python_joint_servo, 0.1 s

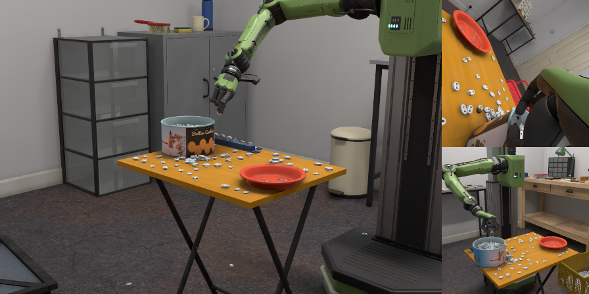R joints -36 86 103 5 49, 461 -414 117, 44 -10 -89, 71 65 28, 8, tips 18 30 107, 18 62 108, 6 44 65, -10 43 58. Torso joints 546. Base. Camera 1703 805 444, -70 -68 -24, -70 72 1
arm.servo_j([-0.633, 1.503, 1.796, 0.092, 0.851])
arm.gripper.move(0.008)
arm.move_thumb(0.018, 0.030, 0.107)
arm.move_index(0.018, 0.062, 0.108)
arm.move_middle(0.006, 0.044, 0.065)
arm.move_ring(-0.010, 0.043, 0.058)
torso.move(0.546)
base.move(0.000, 0.000, 0.000)

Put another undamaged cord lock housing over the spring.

arm.servo_j([-0.619, 1.442, 1.792, 0.128, 0.718])
arm.gripper.move(0.000)
arm.move_thumb(0.018, 0.034, 0.105)
arm.move_index(0.018, 0.058, 0.106)
arm.move_ring(-0.010, 0.042, 0.058)
